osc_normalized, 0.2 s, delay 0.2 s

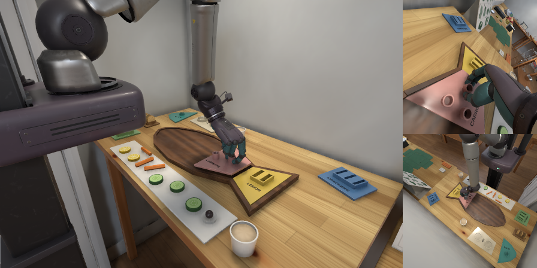R 427 -77 48, 1 4 -100, 12 -99 -4, 16, tips 15 32 124, 24 63 125, 6 63 124, -10 43 56, -22 42 51. Base. Camera -48 -497 413, 58 70 -40, 76 -65 -2

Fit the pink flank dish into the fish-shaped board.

[-0.004, -0.011, -0.018, 0.000, 0.000, 0.000, 0.97, 0.000, 0.000, 0.000, 0.000, 0.000, 0.000, 0.000, 0.000, 0.000, 0.000, 0.000, 0.000, 0.000, 0.000, 0.000, 0.000, 0.000, 0.000]
